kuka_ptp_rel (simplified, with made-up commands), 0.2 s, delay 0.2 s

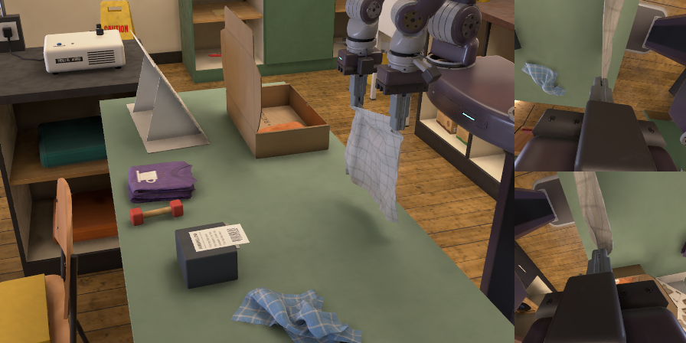R joints -16 0 32 113 -1 34 -73, 345 -107 265, 1 0 -100, 100 0 1, 2. L joints -16 1 21 119 -1 38 -74, 344 111 295, 1 1 -100, -100 1 -1, 1. Torso joints 812. Base. Camera 917 1208 815, -21 -86 -47, -97 24 -1

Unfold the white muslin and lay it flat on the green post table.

R: PTP_REL {A1 -0.08, A2 -0.09, A3 -0.02, A4 0.09, A5 0.00, A6 0.02, A7 0.08}
R: GRIP(4.7)
L: PTP_REL {A1 0.02, A2 -0.14, A3 -0.02, A4 0.12, A5 0.00, A6 0.05, A7 -0.02}
L: GRIP(0.0)
